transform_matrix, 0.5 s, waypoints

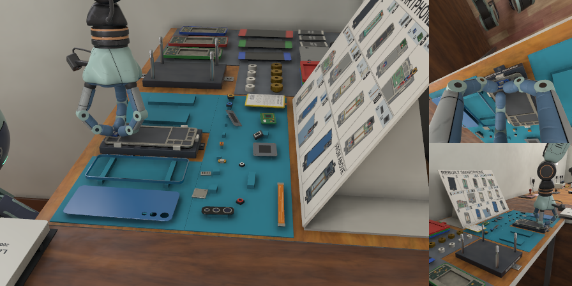R 304 -54 20, 1 -16 -99, 82 56 -8, 12, tips 0 -14 132, 11 7 132, -12 7 133. Base. Camera 559 -768 399, -11 87 -47, 99 12 0
matrix: -0.569 0.822 0.012 0.304 0.811 0.563 -0.156 -0.054 -0.135 -0.079 -0.988 0.020; gripper: 0.012; thumb: 0.000 -0.014 0.132; index: 0.011 0.007 0.132; middle: -0.012 0.007 0.133
base: 0.000 0.000 0.000

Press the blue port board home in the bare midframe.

matrix: -0.569 0.822 0.012 0.306 0.811 0.564 -0.157 -0.050 -0.136 -0.080 -0.988 0.019; gripper: 0.013; thumb: 0.000 -0.015 0.133; index: 0.013 0.008 0.134; middle: -0.013 0.008 0.133
